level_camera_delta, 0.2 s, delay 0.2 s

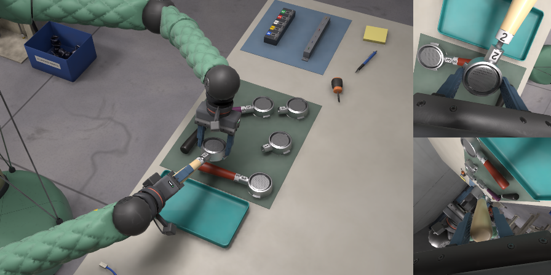R -98 1126 825, 51 34 79, -60 80 4, 39. L -18 1165 947, -12 98 -18, -93 -4 37, 69. Camera 1291, -3 77 64, 100 3 0

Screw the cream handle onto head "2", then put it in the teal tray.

R501499500459472436479 L500499500500500500490
